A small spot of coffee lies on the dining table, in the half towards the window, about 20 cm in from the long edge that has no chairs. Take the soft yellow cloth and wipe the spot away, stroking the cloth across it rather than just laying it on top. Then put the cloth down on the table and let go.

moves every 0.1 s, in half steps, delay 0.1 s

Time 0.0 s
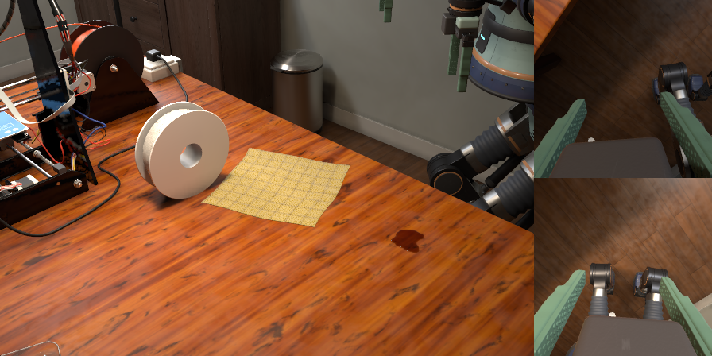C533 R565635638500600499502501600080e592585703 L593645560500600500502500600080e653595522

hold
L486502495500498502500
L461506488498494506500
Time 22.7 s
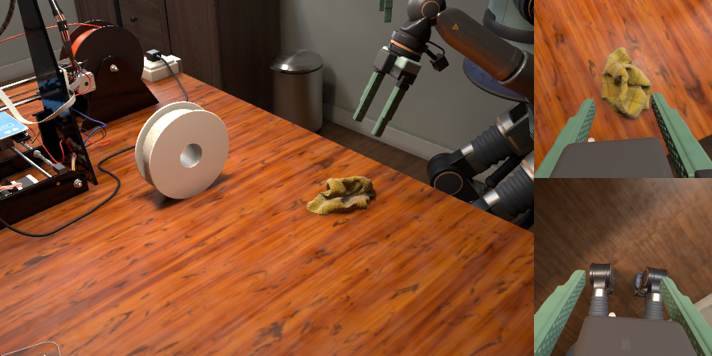C533 R565635638500600499502501600080e592585703 L540647517456588482463500593060e626634524

hold
hold
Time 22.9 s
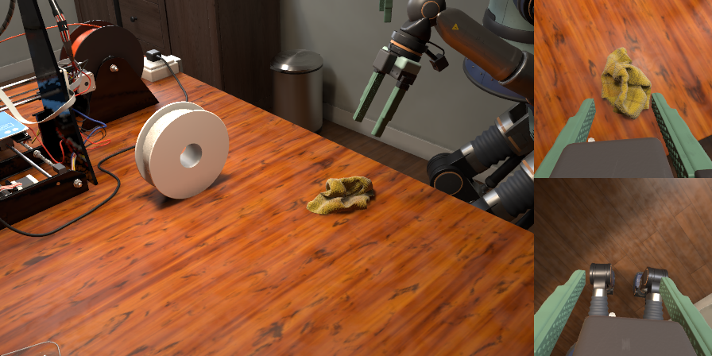C533 R565635638500600499502501600080e592585703 L540647517456588482463500593060e626634524

hold
hold
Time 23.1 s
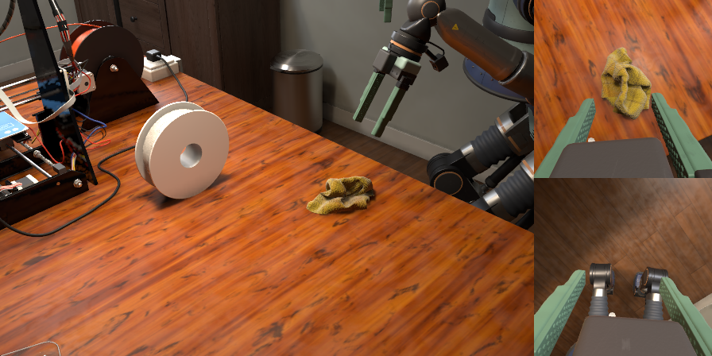C533 R565635638500600499502501600080e592585703 L540647517456588482463500593060e626634524

hold
hold
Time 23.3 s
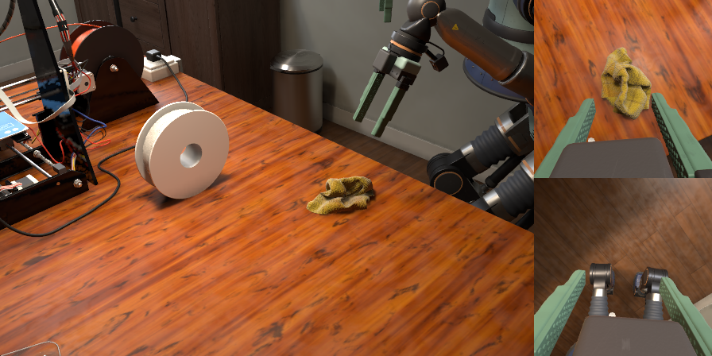C533 R565635638500600499502501600080e592585703 L540647517456588482463500593060e626634524

hold
hold
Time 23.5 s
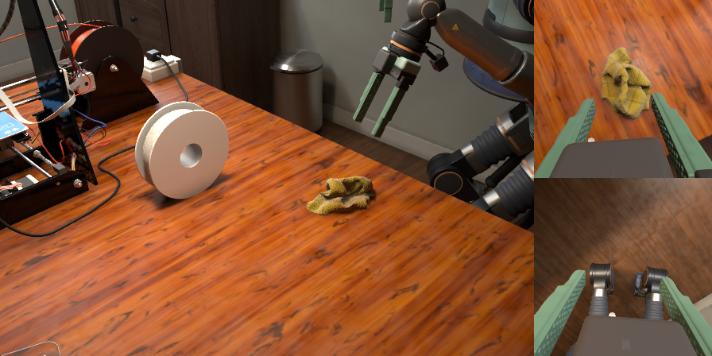C533 R565635638500600499502501600080e592585703 L540647517456588482463500593060e626634524

hold
hold
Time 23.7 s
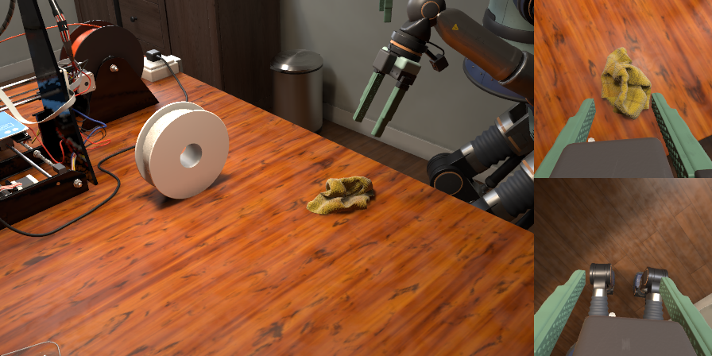C533 R565635638500600499502501600080e592585703 L540647517456588482463500593060e626634524

hold
hold
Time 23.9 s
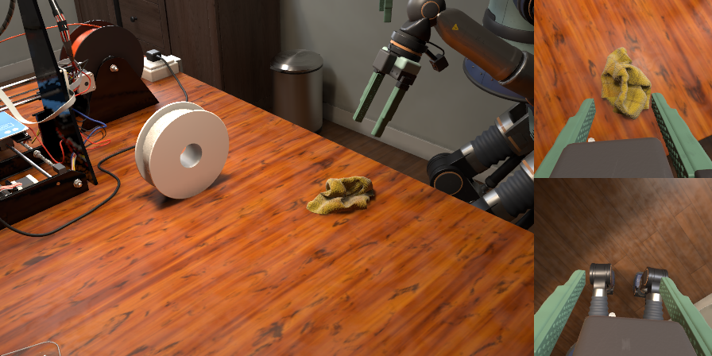C533 R565635638500600499502501600080e592585703 L540647517456588482463500593060e626634524

done
